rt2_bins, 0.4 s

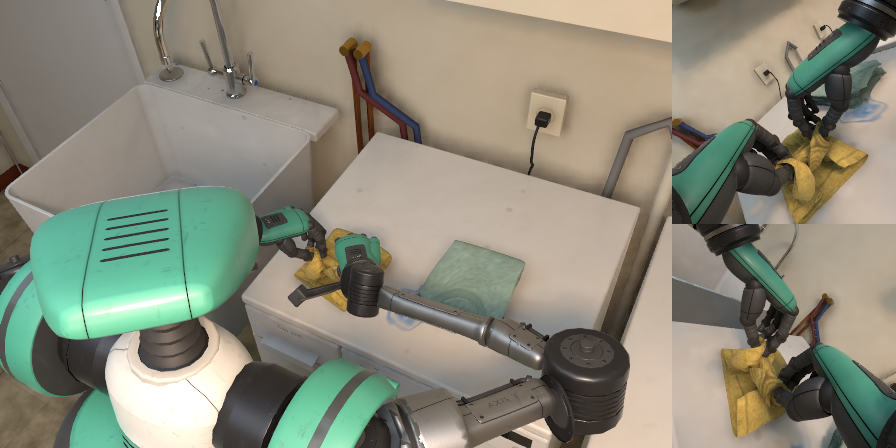R 448 20 910, 29 18 -94, 74 57 34, 0, tips 18 45 122, 21 61 126, 4 60 126, -12 53 122, -27 54 110. L 453 99 913, 27 -26 -93, -80 47 -36, 0, tips 17 -44 123, 21 -58 126, 4 -55 126, -13 -50 122, -27 -51 110. Base. Camera -197 -417 1831, 57 40 -71, 50 -86 -9

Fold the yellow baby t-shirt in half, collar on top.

0 124 131 123 128 130 128 255 128 128 128 128 128 128 128 128 128 128 128 128 128 128 128 128 131 124 126 128 128 255 128 128 128 128 128 128 128 128 128 128 128 128 128 128 128 128 128 128
